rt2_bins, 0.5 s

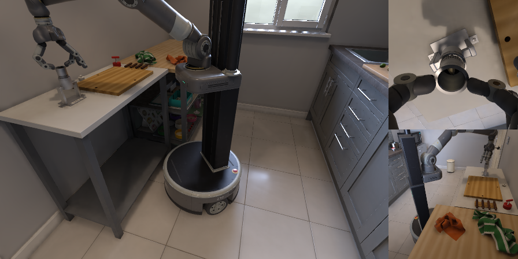R 709 -103 1034, 0 0 -100, -91 -41 0, 41, tips 0 -36 158, 30 94 177, 0 29 160, -30 94 177. Base. Camera 479 989 1315, -32 -76 -56, -93 38 1

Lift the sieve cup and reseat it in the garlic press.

0 128 127 119 128 128 128 212 128 128 128 128 128 128 128 128 128 128 128 128 128 128 128
